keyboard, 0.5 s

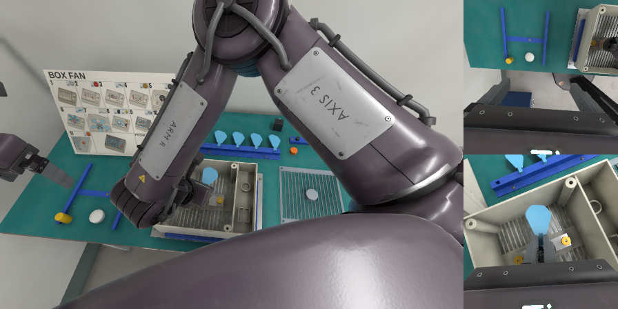R -88 558 238, 20 87 45, 92 0 -40, 9. L -379 352 167, 0 100 1, 99 0 -11, 110. Base. Camera 650, 0 85 53, 100 0 0

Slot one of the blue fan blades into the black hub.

R> f5 x8
